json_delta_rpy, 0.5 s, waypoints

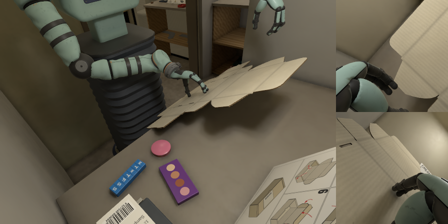R 426 95 861, 58 6 -81, 81 8 58, 81, tips 13 -11 102, 18 89 104, 4 89 105. L 547 270 1064, -20 -2 -98, -97 -9 21, 35, tips 12 -15 105, 18 -63 105, 3 -63 105. Base. Camera 870 -334 1286, -65 42 -63, 62 77 -12

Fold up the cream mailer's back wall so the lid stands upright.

{"right": {"position": {"x": 5.3, "y": -0.6, "z": -4.4}, "rotation": {"roll": -0.1, "pitch": 0.1, "yaw": -0.4}, "grip": 0.89, "thumb": {"thumb_x": 1.9, "thumb_y": 5.2, "thumb_z": 1.3}, "index": {"index_x": 0.1, "index_y": -0.3, "index_z": 0.1}, "middle": {"middle_x": -0.6, "middle_y": -0.5, "middle_z": 1.1}}, "left": {"position": {"x": 1.9, "y": 0.0, "z": -1.0}, "rotation": {"roll": 0.0, "pitch": 0.1, "yaw": 0.0}, "thumb": {"thumb_x": -0.3, "thumb_y": -0.2, "thumb_z": -0.6}, "index": {"index_x": 0.0, "index_y": -0.2, "index_z": 0.0}, "middle": {"middle_x": 0.0, "middle_y": -0.2, "middle_z": 0.1}}}
